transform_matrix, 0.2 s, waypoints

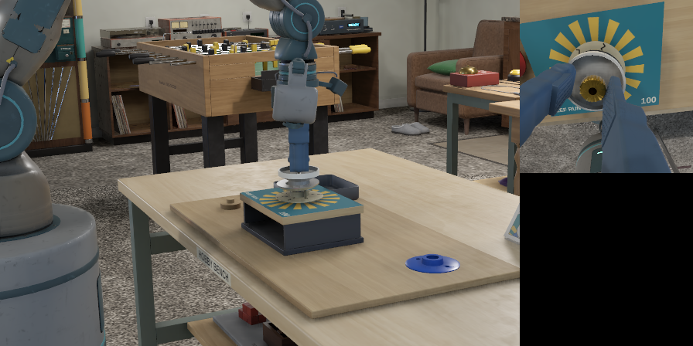R 526 -25 145, -1 0 -100, -40 -92 1, 35. Camera -70 -1352 460, 36 91 -22, 93 -37 -4
matrix: 0.917 -0.398 -0.010 0.526 -0.398 -0.917 -0.003 -0.025 -0.008 0.007 -1.000 0.145; gripper: 0.035

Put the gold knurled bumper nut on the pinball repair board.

matrix: 0.848 -0.530 -0.012 0.524 -0.530 -0.848 -0.002 -0.025 -0.009 0.007 -1.000 0.146
